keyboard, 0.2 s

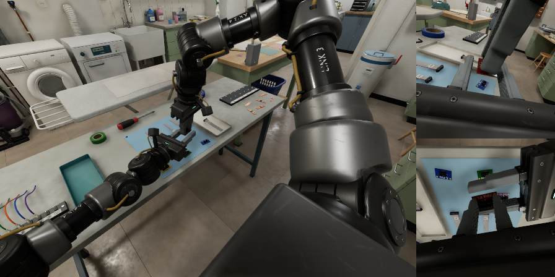R -80 381 495, -15 98 9, -53 0 -85, 24. L -77 405 504, 53 0 85, 85 0 -53, 39. Camera 519, 0 66 75, 100 0 0

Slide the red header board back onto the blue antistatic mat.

R> r6 w2 x24 L> a2 s4
